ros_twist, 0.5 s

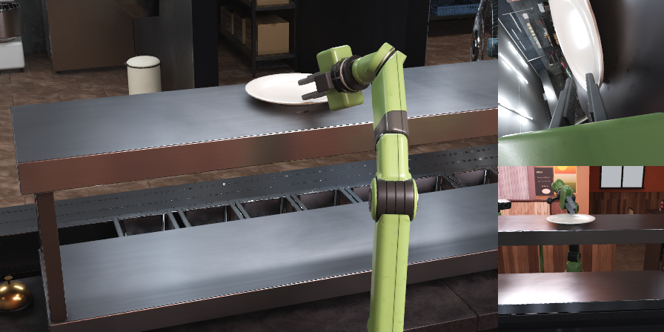R 425 -12 1464, 85 32 -42, -39 -14 -91, 18. Camera -992 530 1931, 88 -27 -38, -29 -96 -1

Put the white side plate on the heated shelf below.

twist: {linear: {x: -0.036, y: -0.048, z: 0.009}, angular: {x: 0.00, y: 0.00, z: 0.00}}
gripper: {position: 0.018}
